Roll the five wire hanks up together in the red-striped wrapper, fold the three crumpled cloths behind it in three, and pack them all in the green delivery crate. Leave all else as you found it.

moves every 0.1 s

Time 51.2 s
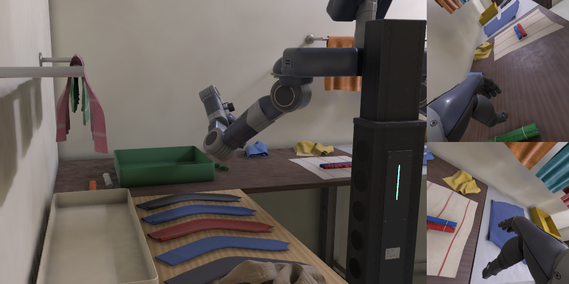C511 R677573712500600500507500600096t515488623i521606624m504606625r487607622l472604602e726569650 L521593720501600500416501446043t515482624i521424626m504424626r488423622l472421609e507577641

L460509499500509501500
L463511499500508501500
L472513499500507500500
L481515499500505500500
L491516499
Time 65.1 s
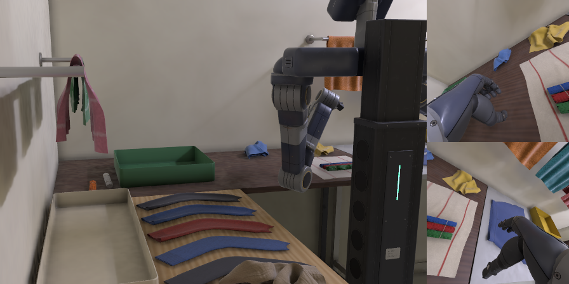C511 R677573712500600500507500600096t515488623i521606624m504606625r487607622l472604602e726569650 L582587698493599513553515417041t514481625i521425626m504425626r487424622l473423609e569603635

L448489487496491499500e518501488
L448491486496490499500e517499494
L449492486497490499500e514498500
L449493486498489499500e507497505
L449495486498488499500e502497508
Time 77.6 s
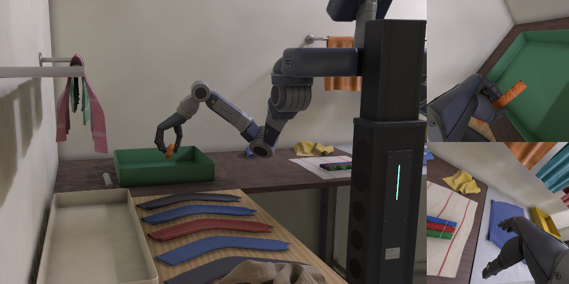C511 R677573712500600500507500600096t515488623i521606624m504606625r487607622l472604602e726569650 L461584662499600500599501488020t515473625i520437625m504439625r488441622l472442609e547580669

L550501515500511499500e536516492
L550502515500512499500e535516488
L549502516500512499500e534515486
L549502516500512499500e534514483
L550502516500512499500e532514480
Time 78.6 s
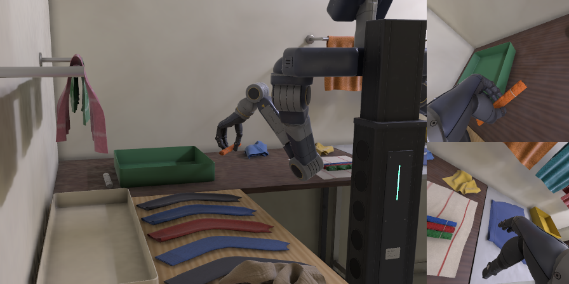C511 R677573712500600500507500600096t515488623i521606624m504606625r487607622l472604602e726569650 L516586681499600500585501447020t515473625i521438625m504439626r488441622l472442609e580595647

L549501516500511499500
L549501516500511499500
L549501516500512500500e520501479
L549502515500512499500e521498481
L549502515500512499500e514500484
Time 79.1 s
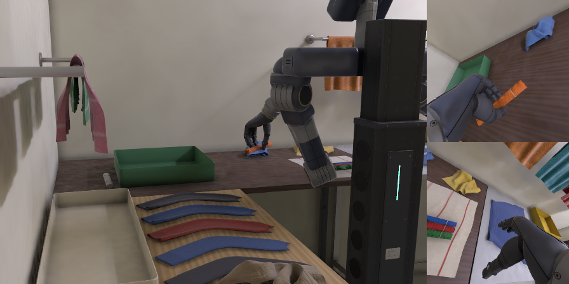C511 R677573712500600500507500600096t515488623i521606624m504606625r487607622l472604602e726569650 L547587691500600500569500428020t515473625i521438625m504439626r488441622l472442609e589597634

L548502516501511500500e509500486
L548502516500511500500
L548503516500510499500
L547504516500509499500
L547505516501509499500
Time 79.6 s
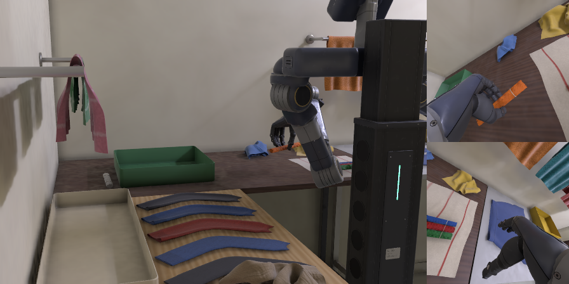C511 R677573712500600500507500600096t515488623i521606624m504606625r487607622l472604602e726569650 L571589699500600500556500417020t515473625i521438625m504439626r488441622l472442609e594597629

L547505516501509499500
L546505516500509500500
L546505516500508500500r500505498e513492500
L546505516501508499500e514491500
L546505516501509499500
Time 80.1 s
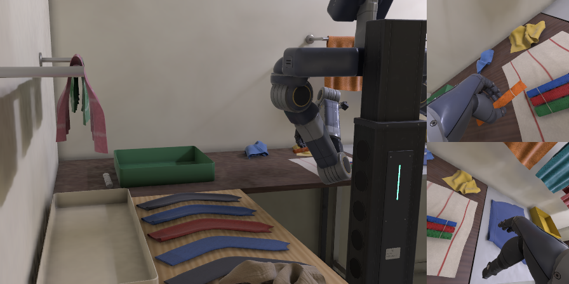C511 R677573712500600500507500600096t515488623i521606624m504606625r487607622l472604602e726569650 L599592709500600500540500408020t515473625i521438625m504439626r487442621l472442609e599594628

L546505515500509500500
L545505515500508500500
L543506515501507499500
L538507512501506499500
L531508509500506500500
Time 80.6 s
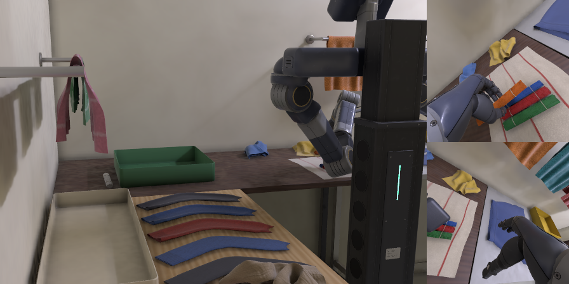C511 R677573712500600500507500600096t515488623i521606624m504606625r487607622l472604602e726569650 L623596717500600500527500404020t515473625i521438625m504439626r487442621l472442609e605589631

L523509506500504500500
L516509504501502499500e505497499
L509507502
L505504500
hold
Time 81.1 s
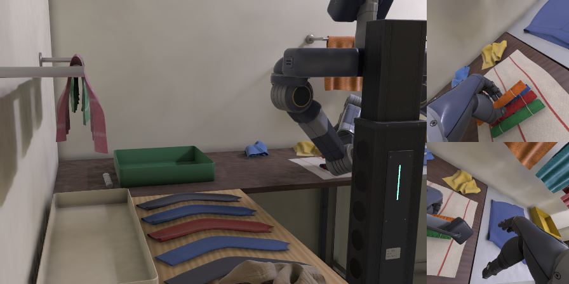C511 R677573712500600500507500600096t515488623i521606624m504606625r487607622l472604602e726569650 L630600719500600500524500403020t515473625i521438625m504439626r487442621l472442609e607588631

L500500499
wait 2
L499499499
hold
L498499499
hold
L498499499
hold
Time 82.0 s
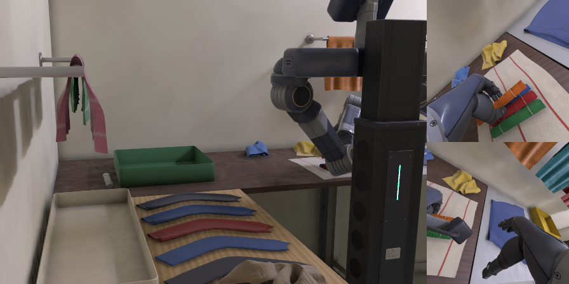C511 R677573712500600500507500600096t515488623i521606624m504606625r487607622l472604602e726569650 L629600720500600500524500403020t515473625i521438625m504439626r487442621l472442609e607588631

hold
hold
L499500499500501500500
L499502499
L499504500
L500505500500501500500t498479493r501505498
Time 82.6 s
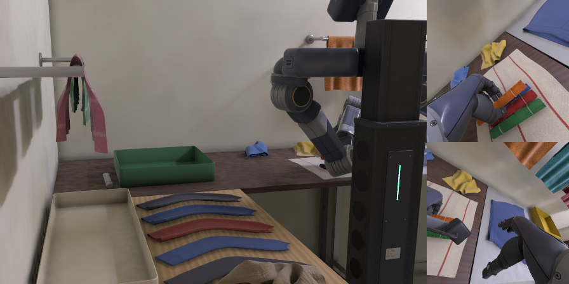C511 R677573712500600500507500600096t515488623i521606624m504606625r487607622l472604602e726569650 L629601720500600500523500403020t515473625i521438625m504439626r487442621l472442609e606588631

L499507500
L499508500500501500500
L499507500500501500500
L499506500500501500500
L500504500500501500500
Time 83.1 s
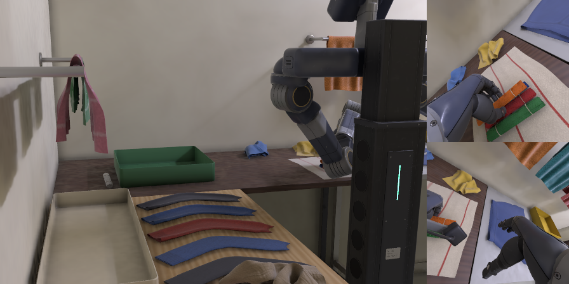C511 R677573712500600500507500600096t515488623i521606624m504606625r487607622l472604602e726569650 L629606720500600500521500402020t515473625i521438625m504439626r488442621l472442609e605590630

L500502500
hold
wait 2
Lt499489498i500505499m500503499r500502499
Lt500499500i500501500m500501500r500501500
Lt500501500i500499500m500498500r500498500l500498500
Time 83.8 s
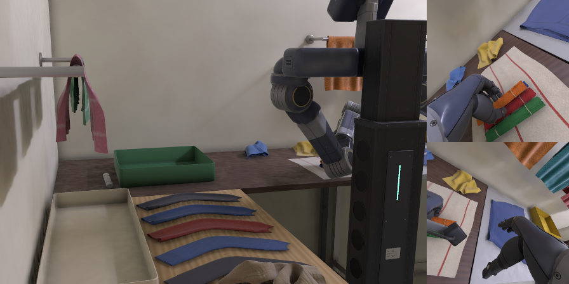C511 R677573712500600500507500600096t515488623i521606624m504606625r487607622l472604602e726569650 L629606721500600500521500402022t515475625i521437626m504439626r487442621l472442609e605590630

L499500499t500502500i500497500m500497500r500497500l500497500
Lt500503500i500496500m500496500r500496500l500495500
Lt500505500i500493500m500491500r500490500l500492500
Lr500490500l500491500
Lt500501500r500492500l500491500
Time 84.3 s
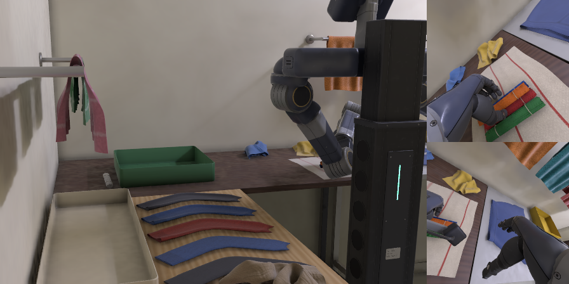C511 R677573712500600500507500600096t515488623i521606624m504606625r487607622l472604602e726569650 L629606721500600500521500402035t515480625i521430626m504430626r487432621l472433610e604590630

Lt500498500m500499500l500493500
Ll500496500
hold
hold
L500496499t500503500i500497500m500497500r500497500l500497500
L499492498
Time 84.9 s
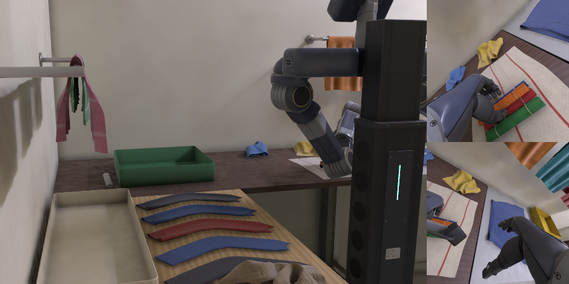C511 R677573712500600500507500600096t515488623i521606624m504606625r487607622l472604602e726569650 L629606720500600500521500402034t515478625i521429626m504428626r487428622l472426610e605590630

L498486498
L496481497500499500500
L490479494500497500500
L482479491500496500500
L472482488500494500500
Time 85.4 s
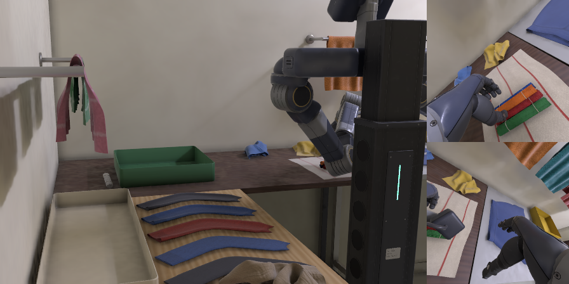C511 R677573712500600500507500600096t515488623i521606624m504606625r487607622l472604602e726569650 L625596718500600500525500403040t515481625i521426626m504426626r487425622l472423610e606588631

L463486485500492500500
L456489482500491500500e492508493
L452491480500491500500e491508492
L451491479500490500500
L451491479500490500500
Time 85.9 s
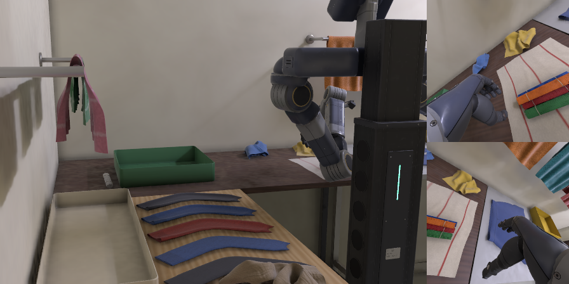C511 R677573712500600500507500600096t515488623i521606624m504606625r487607622l472604602e726569650 L601590709501600501540500408040t515481625i521426626m504426626r487425622l472423610e601593628

L450492480499490501500
L450492480499490501500
L451491480500490500500e499501500
L451491480500490500500e511494498
L452492480500490500500e519488499
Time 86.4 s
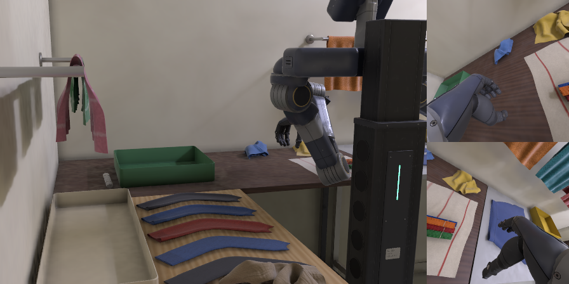C511 R677573712500600500507500600096t515488623i521606624m504606625r487607622l472604602e726569650 L574586698501600500557500418040t515481625i521426626m504426626r487425622l472423610e599594628

L451493480499489500500e516488506
L450495481499489500500e513487513
L449497482499489499500e510486520
L449498482499488498500e502487527
L449499483499487498500e493490534
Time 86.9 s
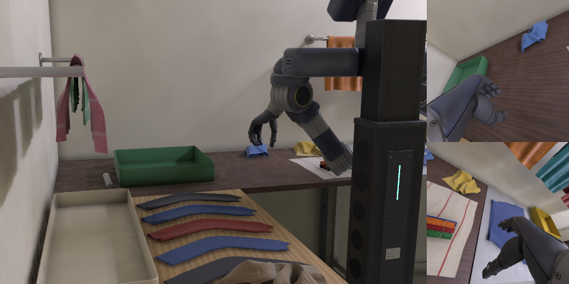C511 R677573712500600500507500600096t515488623i521606624m504606625r487607622l472604602e726569650 L547584689503600499573497431040t515481625i521426626m504426626r487425622l472423610e605587637

L449499484499487498500e488490538
L449499484499488498500e483489540
L449499483499488498500e477488541
L449500483499487498500e472488540
L449500483499487498500e467487538
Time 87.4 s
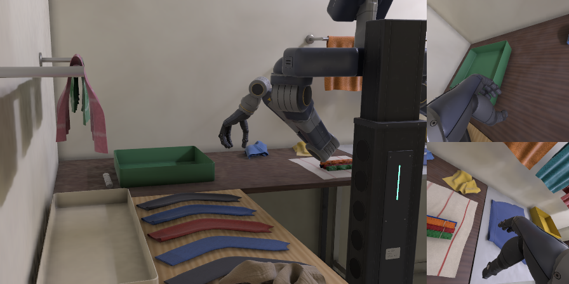C511 R677573712500600500507500600096t515488623i521606624m504606625r487607622l472604602e726569650 L522583681507600499585493449040t515481625i521426626m504426626r487425622l472423610e594580659

L449499483499487498500e462486535
L449499483500488498500e459485531
L449500483500488498500
L449500483499487498500
L449499483499487498500
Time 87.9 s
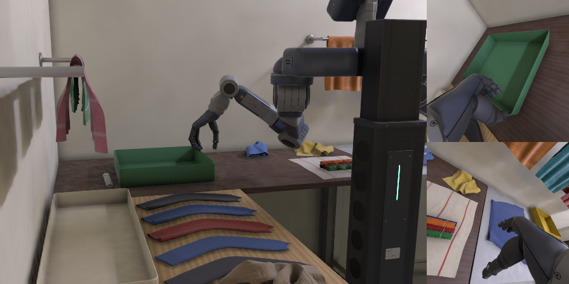C511 R677573712500600500507500600096t515488623i521606624m504606625r487607622l472604602e726569650 L494583672512599500595488470040t515481625i521426626m504426626r487425622l472423610e571572675

L449499484499487498500
L449500484499487498500e455484509
L449500483499488499500e456484505
L449499483499488499500e456485501
L449499483499487498500e455485497
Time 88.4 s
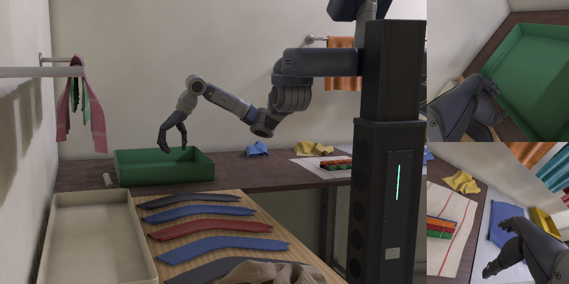C511 R677573712500600500507500600096t515488623i521606624m504606625r487607622l472604602e726569650 L464583662517598501598483496040t515481625i521426626m504425626r487425622l472423610e545563679

L450499484499487498500e455490491
L455500485499489499500
L462500488500491499500
L474499491500493500500
L484499494500495500500
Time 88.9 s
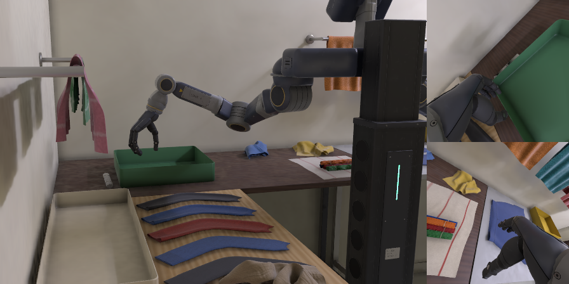C511 R677572712500600500507500600096t515488623i521606624m504606625r487607622l472604602e726569650 L441583655521598503597479515040t515481625i521426626m504425626r487425622l472423610e525557674

L493499497
L498499499
hold
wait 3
L501500499
L502500499
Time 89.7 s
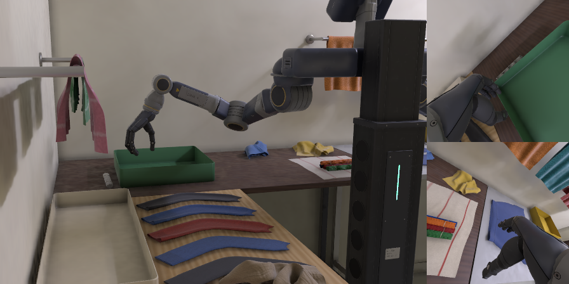C511 R677573712500600500507500600096t515488623i521606624m504606625r487607622l472604602e726569650 L439583654521598504596479517040t515481625i521426626m504425626r487425622l472423610e523557673

L502500500
hold
hold
hold
B504501500
